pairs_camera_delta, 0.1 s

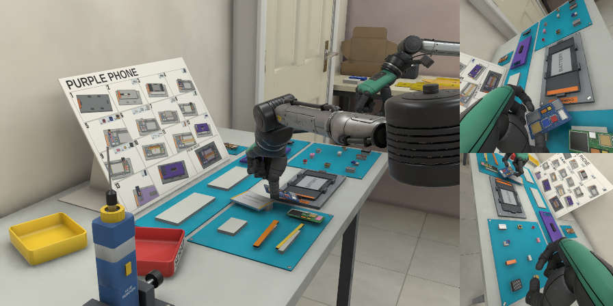R 386 -89 1270, -1 95 31, -96 8 -27, 5, tips 18 32 107, 18 62 108, 6 43 74, -10 40 66, -21 39 60. L 87 82 957, -4 95 32, 1 32 -95, 25, tips 17 -20 106, 17 -74 108, 6 -45 62, -10 -43 56, -22 -42 51. Base. Camera 1263, 1 -95 -31

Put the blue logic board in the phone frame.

R: position x=+0 y=+0 z=+0 grip=-1 thumb thumb_x=+0 thumb_y=+0 thumb_z=-1 index index_x=+0 index_y=-1 index_z=+0 middle middle_x=+0 middle_y=+0 middle_z=+0 ring ring_x=+0 ring_y=+0 ring_z=+1 little little_x=+1 little_y=+0 little_z=-1 | L: position x=+24 y=-8 z=+30 rotation rx=+0.3 ry=+8.8 rz=+3.6 grip=-15 thumb thumb_x=+0 thumb_y=-4 thumb_z=-1 index index_x=+1 index_y=+6 index_z=-2 middle middle_x=+0 middle_y=+0 middle_z=+0 ring ring_x=+0 ring_y=+0 ring_z=+0 little little_x=+1 little_y=+1 little_z=+1 | base forward=+0 left=+0 turn_left=+0.0
